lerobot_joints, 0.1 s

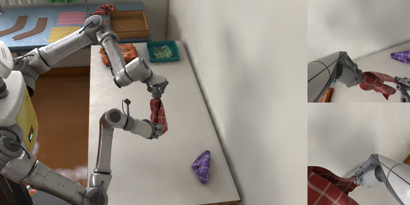R joints 46 20 -45 116 -7 -98 125, 686 -35 242, 63 50 -60, 64 -77 3, 0, tips 18 46 135, 27 54 136, 6 55 136, -11 51 131. L joints 109 40 -87 98 78 -97 104, 689 61 343, -6 11 -99, -88 -47 0, 0, tips 17 -42 135, 24 -52 135, 6 -49 134, -11 -51 131. Torso joints 675. Base. Camera 514 -995 1288, 11 73 -68, 99 -13 2
{"right_j1.pos": 45.6, "right_j2.pos": 20.4, "right_j3.pos": -45.4, "right_j4.pos": 116.1, "right_j5.pos": -7.0, "right_j6.pos": -98.5, "right_j7.pos": 124.7, "right_grip.pos": 0, "right_thumb_x.pos": 17.6, "right_thumb_y.pos": 45.7, "right_thumb_z.pos": 135.1, "right_index_x.pos": 26.6, "right_index_y.pos": 54.2, "right_index_z.pos": 135.7, "right_middle_x.pos": 6.2, "right_middle_y.pos": 55.1, "right_middle_z.pos": 136.0, "right_ring_x.pos": -11.2, "right_ring_y.pos": 51.1, "right_ring_z.pos": 131.4, "left_j1.pos": 108.5, "left_j2.pos": 39.9, "left_j3.pos": -87.2, "left_j4.pos": 98.3, "left_j5.pos": 78.2, "left_j6.pos": -96.6, "left_j7.pos": 103.9, "left_grip.pos": 0, "left_thumb_x.pos": 17.0, "left_thumb_y.pos": -41.7, "left_thumb_z.pos": 135.3, "left_index_x.pos": 24.3, "left_index_y.pos": -52.2, "left_index_z.pos": 134.9, "left_middle_x.pos": 5.9, "left_middle_y.pos": -49.5, "left_middle_z.pos": 134.5, "left_ring_x.pos": -11.4, "left_ring_y.pos": -51.2, "left_ring_z.pos": 131.3, "t1.pos": 674.8, "forward.pos": 0.0, "left.pos": 0.0, "turn_left.pos": 0.0}

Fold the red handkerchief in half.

{"right_j1.pos": 46.6, "right_j2.pos": 22.0, "right_j3.pos": -43.6, "right_j4.pos": 118.1, "right_j5.pos": -1.0, "right_j6.pos": -99.0, "right_j7.pos": 120.0, "right_grip.pos": 0, "right_thumb_x.pos": 20.7, "right_thumb_y.pos": 71.4, "right_thumb_z.pos": 123.8, "right_index_x.pos": 21.2, "right_index_y.pos": 39.0, "right_index_z.pos": 129.0, "right_middle_x.pos": 5.7, "right_middle_y.pos": 46.3, "right_middle_z.pos": 131.8, "right_ring_x.pos": -11.2, "right_ring_y.pos": 51.8, "right_ring_z.pos": 131.3, "left_j1.pos": 107.8, "left_j2.pos": 42.2, "left_j3.pos": -86.7, "left_j4.pos": 101.4, "left_j5.pos": 77.4, "left_j6.pos": -95.2, "left_j7.pos": 102.7, "left_grip.pos": 0, "left_thumb_x.pos": 20.0, "left_thumb_y.pos": -68.7, "left_thumb_z.pos": 124.3, "left_index_x.pos": 21.1, "left_index_y.pos": -38.8, "left_index_z.pos": 128.6, "left_middle_x.pos": 5.6, "left_middle_y.pos": -43.8, "left_middle_z.pos": 131.4, "left_ring_x.pos": -11.4, "left_ring_y.pos": -51.5, "left_ring_z.pos": 131.3, "t1.pos": 674.8, "forward.pos": 0.0, "left.pos": 0.0, "turn_left.pos": 0.0}
